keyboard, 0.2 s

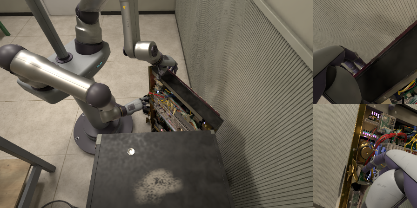R -71 857 614, 45 70 56, 81 -58 7, 86, tips 27 -35 124, 28 107 138, 6 27 83, -11 24 77. L 55 627 630, -7 99 12, -81 1 -59, 75, tips 16 -13 137, 28 -107 138, 6 -102 138, -16 -103 133. Camera 1420, 1 82 58, 100 -1 0

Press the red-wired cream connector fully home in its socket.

R> x2 index -1 -5 2 L> x15
